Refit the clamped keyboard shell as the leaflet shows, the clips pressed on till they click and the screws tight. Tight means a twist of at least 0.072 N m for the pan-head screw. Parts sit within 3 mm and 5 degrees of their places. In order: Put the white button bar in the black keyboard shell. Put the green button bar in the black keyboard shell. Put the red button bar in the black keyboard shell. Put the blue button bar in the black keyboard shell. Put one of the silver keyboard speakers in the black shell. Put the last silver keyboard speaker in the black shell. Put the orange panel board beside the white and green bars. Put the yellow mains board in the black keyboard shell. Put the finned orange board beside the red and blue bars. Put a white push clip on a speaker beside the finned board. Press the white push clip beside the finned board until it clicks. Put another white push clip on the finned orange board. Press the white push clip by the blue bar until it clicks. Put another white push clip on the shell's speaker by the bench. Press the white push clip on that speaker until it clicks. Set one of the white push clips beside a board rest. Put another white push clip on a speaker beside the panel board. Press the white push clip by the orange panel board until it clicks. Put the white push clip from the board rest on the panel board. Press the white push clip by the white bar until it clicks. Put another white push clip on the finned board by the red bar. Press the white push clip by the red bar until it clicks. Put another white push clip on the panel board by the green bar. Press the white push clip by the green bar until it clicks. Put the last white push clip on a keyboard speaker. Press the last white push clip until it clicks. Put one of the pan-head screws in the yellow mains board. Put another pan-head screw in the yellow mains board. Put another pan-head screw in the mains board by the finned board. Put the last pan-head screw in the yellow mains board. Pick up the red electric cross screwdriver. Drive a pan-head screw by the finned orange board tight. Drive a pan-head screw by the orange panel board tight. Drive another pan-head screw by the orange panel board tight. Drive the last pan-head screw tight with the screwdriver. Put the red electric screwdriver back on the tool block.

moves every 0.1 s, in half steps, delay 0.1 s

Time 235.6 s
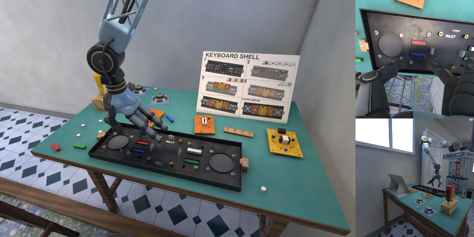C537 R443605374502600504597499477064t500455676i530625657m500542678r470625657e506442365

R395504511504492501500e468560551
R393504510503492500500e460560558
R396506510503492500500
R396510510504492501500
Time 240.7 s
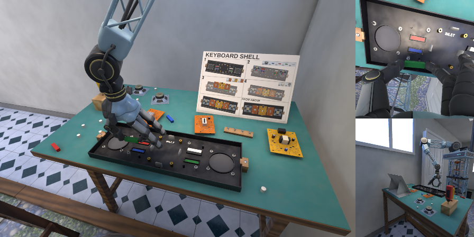C537 R456606367502600509599500484051t500462676i530611667m500536678r470611667e513437352

R603498479500502500500
R603500479
R602502481e514470452
R602504481e512476458
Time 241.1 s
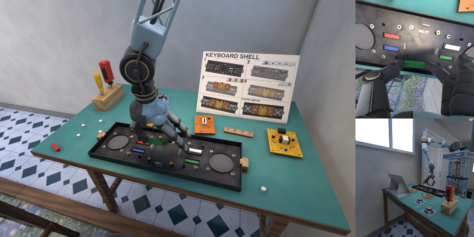C537 R478606362502600509599500483051t500462676i530611667m500536678r470611667e516429342

R600512479500502500500e509486471
R598522480e509500476
R584536484e511520483
R566546490e513538487
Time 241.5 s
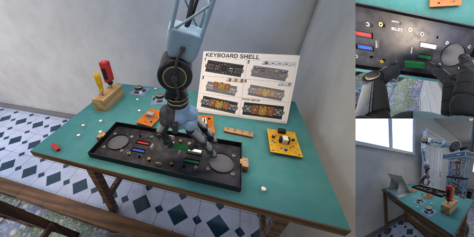C537 R499611358501600509598501482051t500462676i530611667m500536678r470611667e519429336

R539548494e512544492
R514542496
R501524498
hold
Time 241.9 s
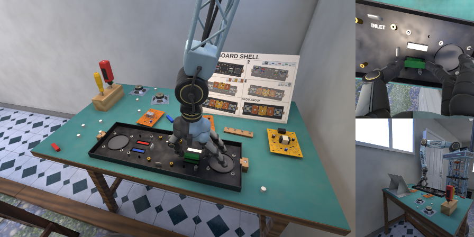C537 R504620357501600509598500482051t500462676i530611667m500536678r470611667e520437335

hold
hold
R499510502500506500500
R499518502500512500500
